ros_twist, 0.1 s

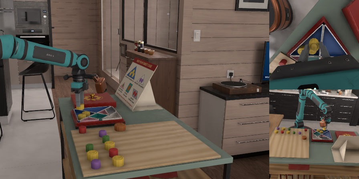R 539 459 85, 0 0 -100, 31 95 0, 35. Camera 666 -1063 512, 10 97 -23, 99 -10 1

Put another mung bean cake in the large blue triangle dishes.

twist: {linear: {x: -0.004, y: -0.002, z: -0.074}, angular: {x: 0.00, y: 0.00, z: 0.00}}
gripper: {position: 0.033}
